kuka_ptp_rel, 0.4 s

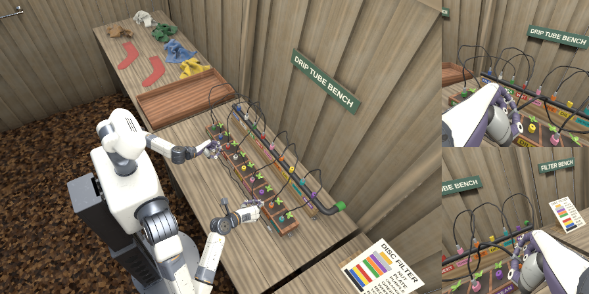R joints -10 43 -20 134 -19 -47 114, 491 -198 1018, 64 56 -53, 74 -63 24, 1, tips 18 35 105, 21 57 108, 6 45 62, -10 43 56, -22 42 50. L joints 14 44 -54 133 -30 -67 129, 488 112 1020, 65 -56 -52, -74 -63 -24, 1, tips 18 -35 106, 18 -57 108, 6 -45 62, -10 -43 56, -22 -42 50. Torso joints 785. Base. Camera 78 -638 2204, 29 53 -80, 87 -49 -1

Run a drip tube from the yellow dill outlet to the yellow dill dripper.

R: GRIP(0.0)
R: SET_thumb({thumb_x 1.0, thumb_y 0.0, thumb_z 1.0})
L: GRIP(0.0)
